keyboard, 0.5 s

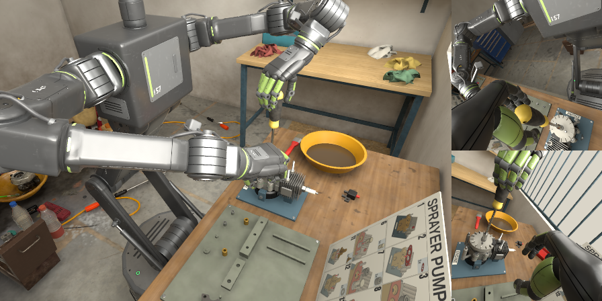R 78 433 481, 18 94 30, 84 -31 45, 46, tips 15 16 124, 23 77 125, 6 77 125, -10 40 66, -22 39 59. L 121 335 656, 0 100 0, 92 0 38, 46, tips 15 -16 124, 21 -77 126, 4 -77 126, -13 -78 121, -28 -80 109. Base. Camera 1476, -1 60 80, 100 2 0

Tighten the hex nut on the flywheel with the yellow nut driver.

L> a2 s1 q54 x1
